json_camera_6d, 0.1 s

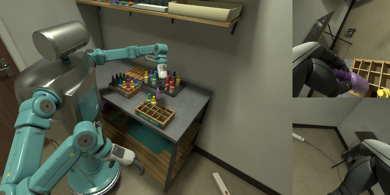R -77 264 574, -1 78 62, 99 9 -10, 96, tips 15 -12 123, 21 106 124, 4 106 125. L 87 -66 943, -2 79 61, -20 -60 77, 15, tips 15 -31 124, 24 -61 125, 7 -62 125. Base. Camera 752, 1 -78 -62
{"right": {"position": [-0.077, 0.264, 0.574], "rotation": [0.137, -0.616, 0.776, 0.991, 0.093, -0.101], "gripper": 0.096, "thumb": [0.015, -0.012, 0.123], "index": [0.021, 0.106, 0.124], "middle": [0.004, 0.106, 0.125]}, "left": {"position": [0.087, -0.066, 0.943], "rotation": [-0.979, 0.106, -0.175, -0.203, -0.603, 0.771], "gripper": 0.015, "thumb": [0.015, -0.031, 0.124], "index": [0.024, -0.061, 0.125], "middle": [0.007, -0.062, 0.125]}, "base": [0.000, 0.000, 0.000]}

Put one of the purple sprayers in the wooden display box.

{"right": {"position": [-0.076, 0.264, 0.574], "rotation": [0.137, -0.616, 0.776, 0.991, 0.093, -0.101], "gripper": 0.096, "thumb": [0.015, -0.012, 0.123], "index": [0.021, 0.106, 0.124], "middle": [0.004, 0.106, 0.125]}, "left": {"position": [0.087, -0.049, 0.956], "rotation": [-0.979, 0.120, -0.163, -0.203, -0.599, 0.775], "gripper": 0.001, "thumb": [0.017, -0.051, 0.117], "index": [0.022, -0.051, 0.121], "middle": [0.006, -0.053, 0.121]}, "base": [0.000, 0.000, 0.000]}
